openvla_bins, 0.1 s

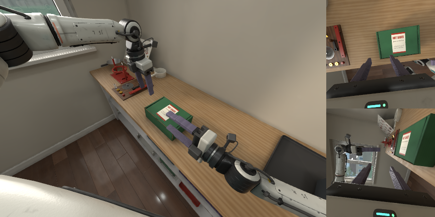R 28 52 429, -67 -48 57, 5 74 67, 70. L -86 -102 569, 10 63 77, 67 53 -52, 70. Base. Head 14 45. Camera 546, 0 -70 -71

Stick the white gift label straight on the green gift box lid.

done
